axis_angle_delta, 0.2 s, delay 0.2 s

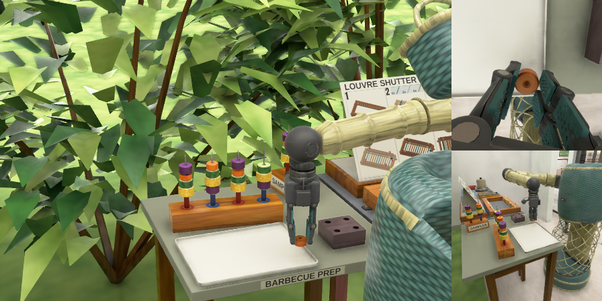R 545 83 73, -1 0 -100, -33 -94 0, 28. Camera -918 760 891, 89 -30 -35, -32 -95 -1

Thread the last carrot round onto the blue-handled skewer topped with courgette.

position: 6.7 -0.1 7.5; rotation: -0.92 0.01 -0.39 0.2; gripper: 1.9
